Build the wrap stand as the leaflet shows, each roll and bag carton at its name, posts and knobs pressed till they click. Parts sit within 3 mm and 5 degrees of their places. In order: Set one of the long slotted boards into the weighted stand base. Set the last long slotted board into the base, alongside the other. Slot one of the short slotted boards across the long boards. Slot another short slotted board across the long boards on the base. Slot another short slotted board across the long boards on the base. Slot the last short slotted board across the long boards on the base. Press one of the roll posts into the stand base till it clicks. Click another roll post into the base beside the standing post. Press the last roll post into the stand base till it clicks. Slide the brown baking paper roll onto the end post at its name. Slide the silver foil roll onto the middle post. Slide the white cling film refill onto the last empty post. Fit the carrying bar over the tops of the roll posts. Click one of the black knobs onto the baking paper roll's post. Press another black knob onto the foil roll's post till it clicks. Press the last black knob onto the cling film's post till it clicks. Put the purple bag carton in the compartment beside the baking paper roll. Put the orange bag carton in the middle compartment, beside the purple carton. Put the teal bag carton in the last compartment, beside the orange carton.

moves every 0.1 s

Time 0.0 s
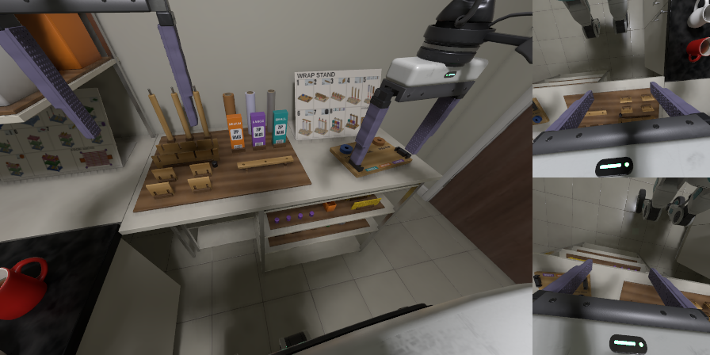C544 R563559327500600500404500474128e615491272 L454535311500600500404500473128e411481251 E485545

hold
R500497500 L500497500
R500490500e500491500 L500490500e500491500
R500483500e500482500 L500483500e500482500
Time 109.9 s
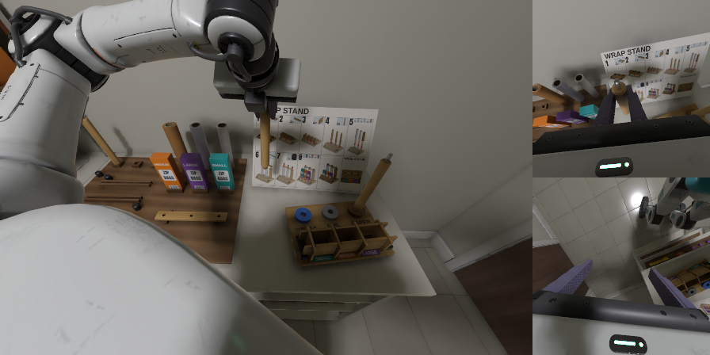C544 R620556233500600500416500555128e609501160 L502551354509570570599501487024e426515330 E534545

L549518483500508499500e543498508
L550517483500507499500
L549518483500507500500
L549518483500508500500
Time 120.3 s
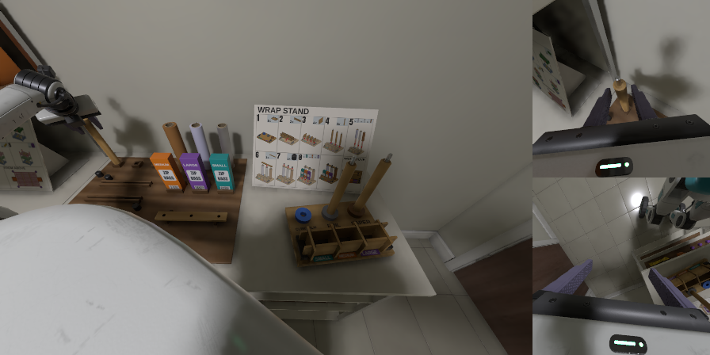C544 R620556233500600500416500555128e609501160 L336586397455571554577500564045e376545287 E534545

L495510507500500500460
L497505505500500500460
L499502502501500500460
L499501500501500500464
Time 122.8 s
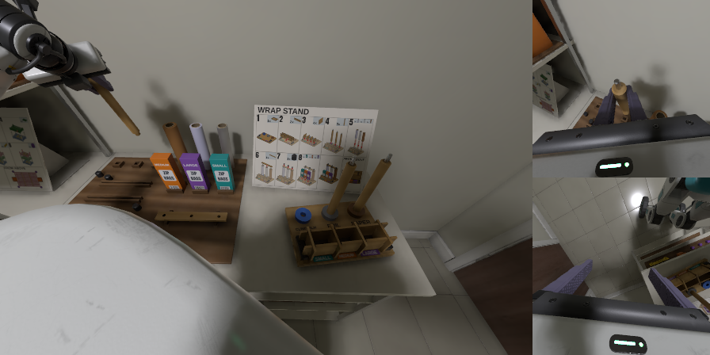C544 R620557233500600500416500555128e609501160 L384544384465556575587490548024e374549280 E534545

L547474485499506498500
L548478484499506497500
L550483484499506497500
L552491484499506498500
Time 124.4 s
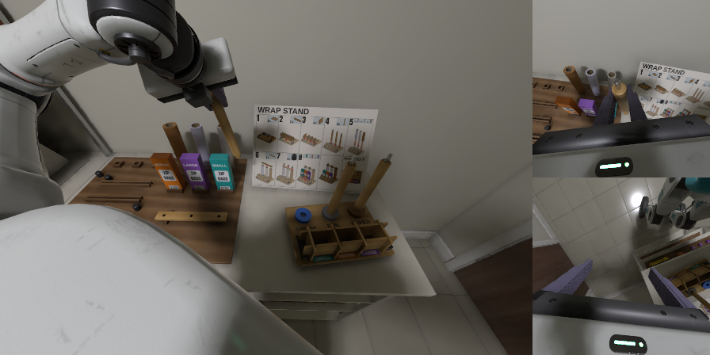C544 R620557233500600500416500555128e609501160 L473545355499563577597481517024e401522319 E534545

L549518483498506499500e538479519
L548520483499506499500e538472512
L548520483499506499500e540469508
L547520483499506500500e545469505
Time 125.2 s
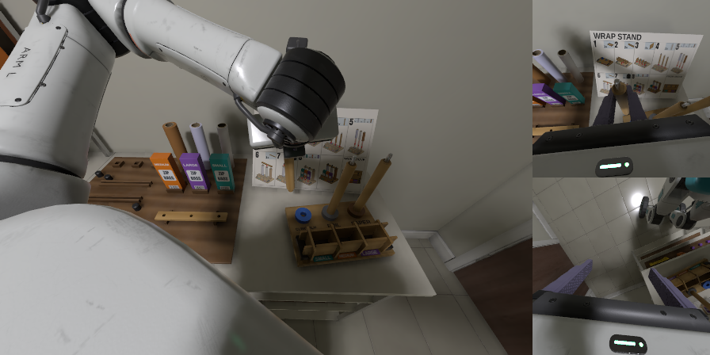C544 R620556233500600500416500555128e609501160 L515563341507568573599488502024e444503328 E534545

L536516485498505508500e547491494
L532514488498504507500e541499495
L527516490498504507500e536504495
L519518493499503505500
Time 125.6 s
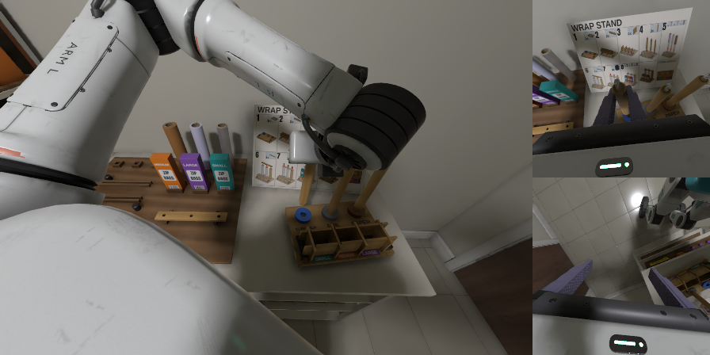C544 R620557233500600500416500555128e609501160 L528570336503570571600499497024e463501326 E534545

L510520495
L504520498500501500500
L501517500
L500510500
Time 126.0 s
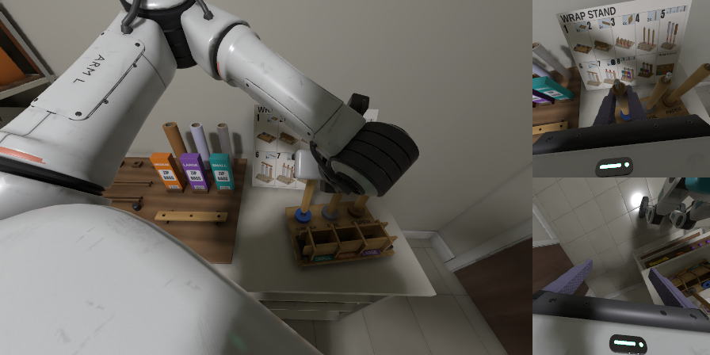C544 R620556233500600500416500555128e609501160 L530578335503570571600500496024e469505326 E534545

hold
hold
hold
L500502501499500500500
L500505501
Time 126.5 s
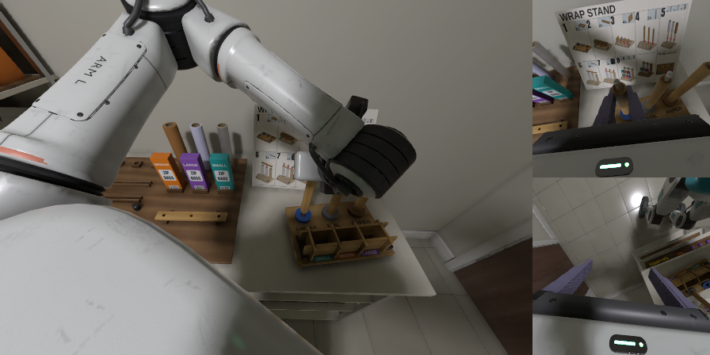C544 R620556233500600500416500555128e609501160 L530578335503571571600500496024e469506327 E534545

L500508500
L500509500
L500510500
L500512500
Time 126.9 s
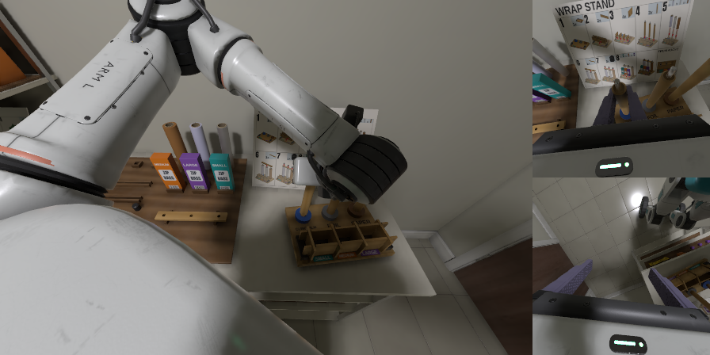C544 R620556233500600500416500555128e609501160 L530582335503571571600500496024e470508328 E534545

L500513500
L500513500
L500515501
L499519502
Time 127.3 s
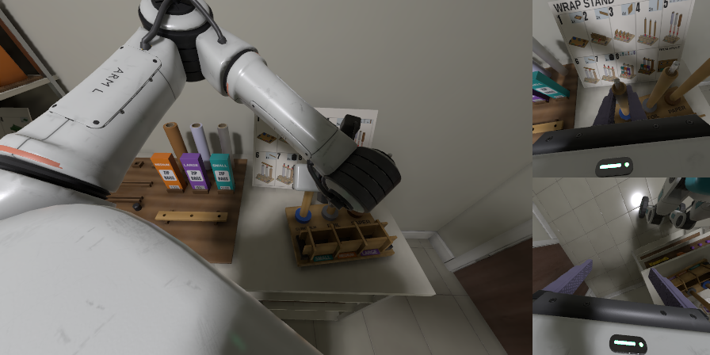C544 R620557233500600500416500555128e609501160 L530585336503570572600500496023e471510328 E534545

L499520501
hold
hold
hold
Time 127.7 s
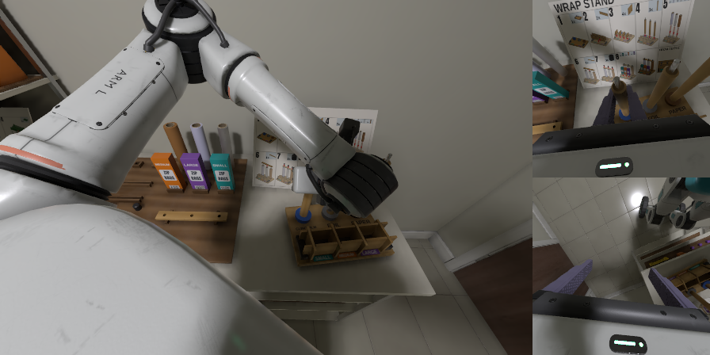C544 R620557233500600500416500555128e609501160 L530585336503569573600500496024e472511329 E534545

L499512500e499501501
L499508500
L499504499
L499501499
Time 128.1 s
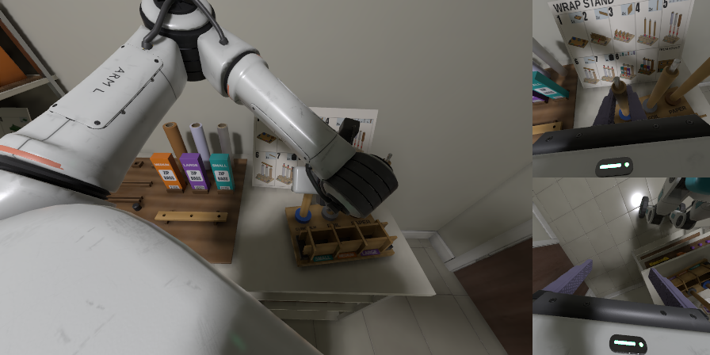C544 R620557233500600500416500555128e609501160 L530585336503569572600500496024e472509328 E534545

L499499499
L499497499
hold
hold
L500496500499500501517
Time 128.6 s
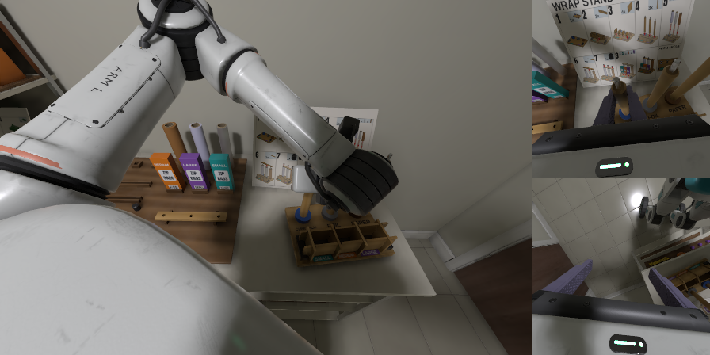C544 R620556233500600500416500555128e609501160 L530586335503570571600500495024e471509327 E534545

hold
hold
L499497499
L499499498
hold
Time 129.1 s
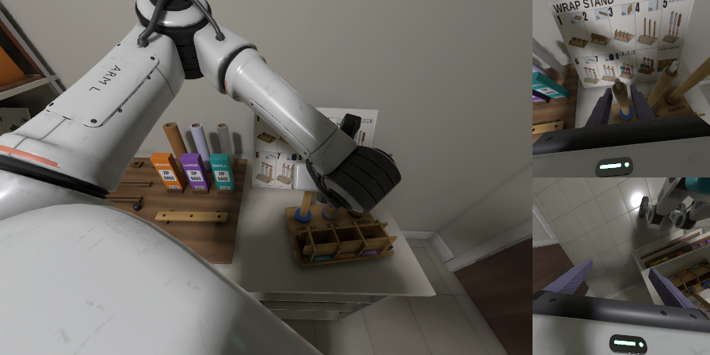C544 R620557233500600500416500555128e609501160 L530584335503570571600500495041e471509328 E534545

L500499497
L499494490500500500500
L499487483501500499500
L499480478e507484490
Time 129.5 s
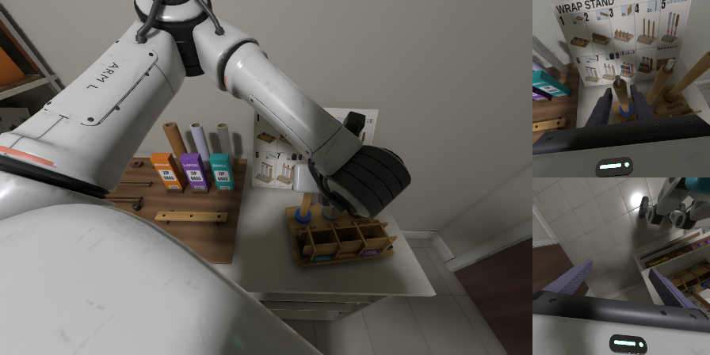C544 R620557233500600500416500555128e609501160 L530581331504570571600500495041e472507326 E534545

L497476477e505472484
L494473479e500469482
L487471489499499501527e487472487
L477467504499498501500e468476495
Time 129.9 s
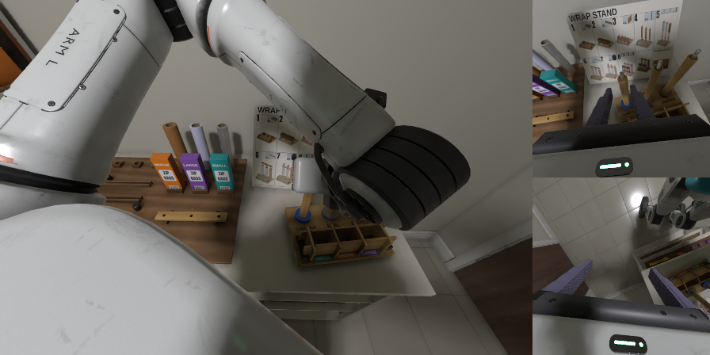C544 R620557233500600500416500555128e609501160 L526570323503570571600500496041e471495320 E534545

L467469516499497500500e453476496
L460477522499496500500e445485500
L456487525499496500500e443499505
L454497527499496501500e444510508
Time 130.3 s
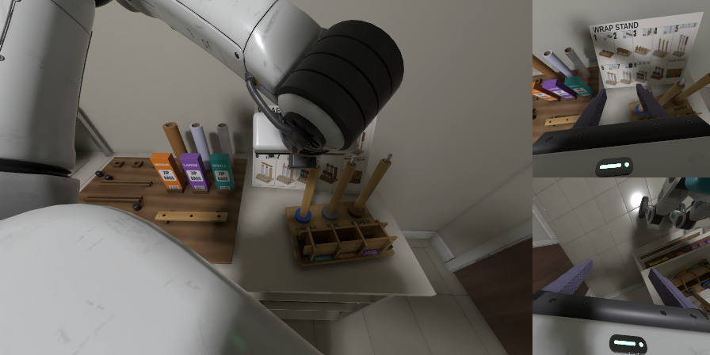C544 R620557233500600500416500555128e609501160 L510559331500571570600499500068e448489320 E534545

L453504528499496501500e444517507
L453507527499496500500e443523504
L453508527499496500500e443527500
L453508527499496501500e444531496
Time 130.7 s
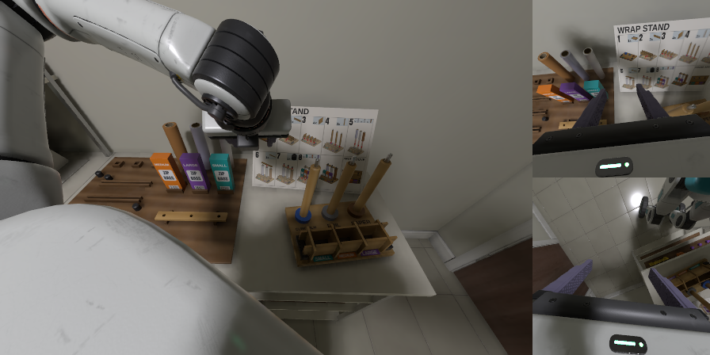C544 R620557233500600500416500555128e609501160 L489562343497573569600500506068e422499321 E534545

L453508527499496501500
L454508527500496500500
L453508527500496500500
L452508527499496501500
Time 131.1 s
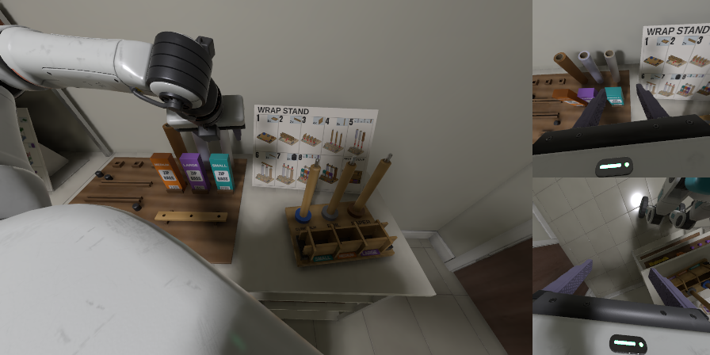C544 R620557233500600500416500555128e609501160 L468565355493574567599500511068e398518315 E534545

L453508527499496501500
L454508527500496500500
L453508527500496500500
L453507527499496500500
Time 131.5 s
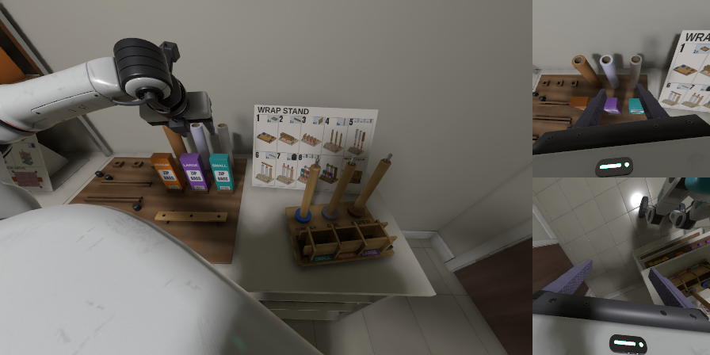C544 R620557233500600500416500555128e609501160 L447569366489575565599500516068e384538304 E534545

L453507527499496500500e487533477
L453507527500496501500e491528480
L455508526500496501500e494520484
L457507525499496500500e496516487
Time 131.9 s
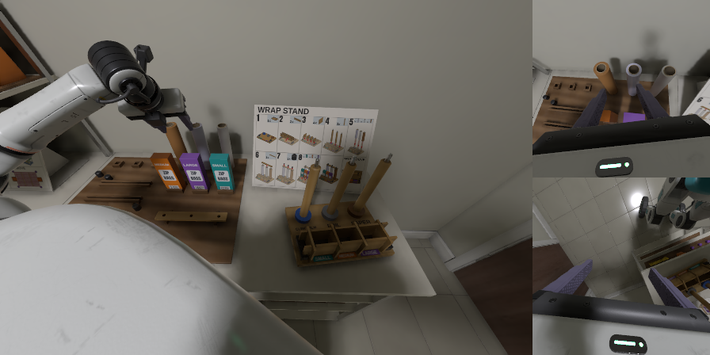C544 R620556233500600500416500555128e609501160 L427573378486576563598500522068e380550294 E534545

L463506521499497500500e497511490
L474504515500498500500
L485502509
hold
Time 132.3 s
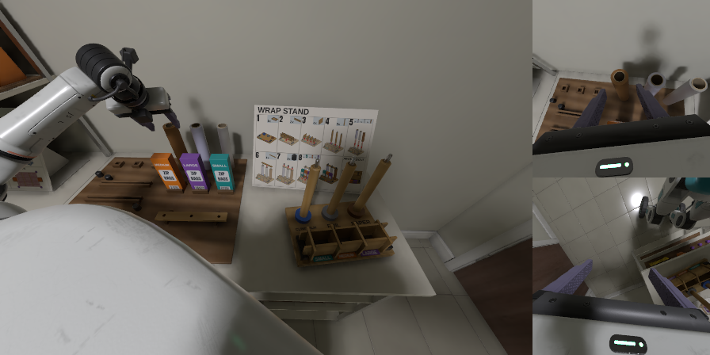C544 R620557233500600500416500555128e609501160 L414575385484577562597500525068e379553291 E534545

hold
hold
hold
L499505504500500500497
